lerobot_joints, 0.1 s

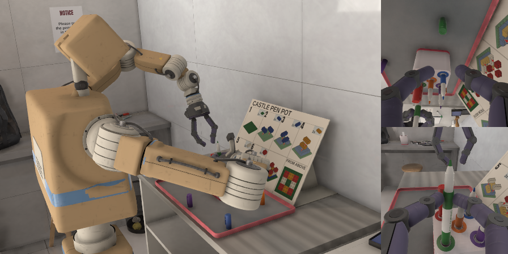R joints 72 43 -89 100 -9 23 157, 436 -21 959, 12 98 -17, 99 -12 0, 9, tips 0 -8 146, 0 17 146. L joints 124 24 -127 88 -40 35 -5, 482 142 957, 7 -40 -91, 98 18 0, 25, tips 0 21 146, 0 -20 147. Torso joints 433. Base. Camera -198 -1173 1439, 41 87 -27, 89 -44 -7
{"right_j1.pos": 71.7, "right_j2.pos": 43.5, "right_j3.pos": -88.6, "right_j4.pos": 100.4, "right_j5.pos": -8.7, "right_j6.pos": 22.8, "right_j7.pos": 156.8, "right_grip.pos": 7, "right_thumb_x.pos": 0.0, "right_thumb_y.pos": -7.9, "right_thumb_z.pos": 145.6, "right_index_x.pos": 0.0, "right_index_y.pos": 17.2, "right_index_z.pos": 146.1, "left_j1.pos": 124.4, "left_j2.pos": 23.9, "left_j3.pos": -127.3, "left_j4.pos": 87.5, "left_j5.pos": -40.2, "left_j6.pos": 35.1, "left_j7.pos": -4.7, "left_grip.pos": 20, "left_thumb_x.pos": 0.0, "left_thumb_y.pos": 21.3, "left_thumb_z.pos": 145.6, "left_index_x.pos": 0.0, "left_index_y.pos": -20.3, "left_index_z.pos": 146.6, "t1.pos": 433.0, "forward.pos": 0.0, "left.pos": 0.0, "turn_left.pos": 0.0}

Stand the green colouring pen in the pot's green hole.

{"right_j1.pos": 68.4, "right_j2.pos": 43.8, "right_j3.pos": -87.8, "right_j4.pos": 99.0, "right_j5.pos": -5.3, "right_j6.pos": 25.7, "right_j7.pos": 155.2, "right_grip.pos": 0, "right_thumb_x.pos": 0.0, "right_thumb_y.pos": 0.3, "right_thumb_z.pos": 141.9, "right_index_x.pos": 0.0, "right_index_y.pos": 5.8, "right_index_z.pos": 141.7, "left_j1.pos": 124.4, "left_j2.pos": 23.9, "left_j3.pos": -127.3, "left_j4.pos": 87.5, "left_j5.pos": -40.2, "left_j6.pos": 35.1, "left_j7.pos": -4.7, "left_grip.pos": 20, "left_thumb_x.pos": 0.0, "left_thumb_y.pos": 21.3, "left_thumb_z.pos": 145.6, "left_index_x.pos": 0.0, "left_index_y.pos": -20.3, "left_index_z.pos": 146.6, "t1.pos": 433.0, "forward.pos": 0.0, "left.pos": 0.1, "turn_left.pos": 0.0}
